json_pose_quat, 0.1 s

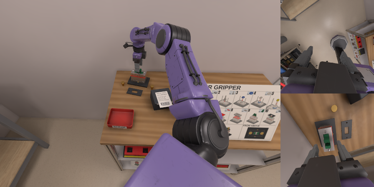R 548 -584 138, 0 0 -100, -42 91 0, 62. L 403 427 509, 0 0 -100, 0 -100 0, 94. Base. Head -50 49. Camera 100 -60 669, 41 -50 -76, -77 -64 0
{"right": {"position": [0.548, -0.584, 0.138], "rotation": [0.000, -0.214, 0.977, 0.001], "gripper": 0.062}, "left": {"position": [0.403, 0.427, 0.509], "rotation": [0.000, -1.000, 0.000, 0.000], "gripper": 0.094}, "base": [0.000, 0.000, 0.000], "head": [-0.878, 0.864]}

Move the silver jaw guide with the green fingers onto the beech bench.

{"right": {"position": [0.549, -0.584, 0.097]}, "head": [-0.875, 0.864]}
